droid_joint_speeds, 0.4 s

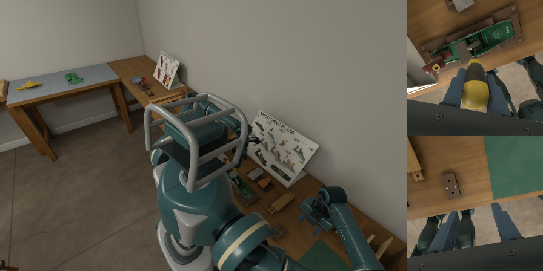R joints 87 67 -80 123 -86 96 -124, 369 -267 1068, -1 1 -100, 1 -100 -1, 50. L joints 106 42 -103 121 -80 82 41, 371 140 1061, 0 1 -100, -57 -82 0, 29. Torso joints 469. Base. Camera -167 -328 1826, 43 63 -65, 83 -56 0

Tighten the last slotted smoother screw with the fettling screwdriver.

[0.00, 0.00, 0.00, 0.00, 0.00, 0.00, 0.00, 0.55, -0.10, 0.01, 0.11, -0.01, -0.05, 0.08, -2.23, 0.99, 0.001, 0.000, 0.000, 0.000]
